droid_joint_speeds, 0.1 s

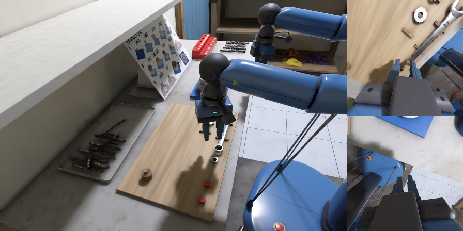R joints -10 -14 115 0 -101 -33, 342 -169 92, 0 0 -100, 68 -73 0, 16. L joints 7 -12 110 0 -98 -59, 359 249 75, 0 0 -100, -79 -62 0, 29. Torso joints 710. Base. Camera 164 693 544, 47 -62 -62, -84 -54 -9

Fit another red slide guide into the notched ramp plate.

[0.00, 0.00, 0.00, 0.00, 0.00, 0.00, 0.83, 0.85, -0.04, -0.08, -0.02, 0.10, -1.62, 0.69, 0.000, 0.000, 0.000, 0.00]
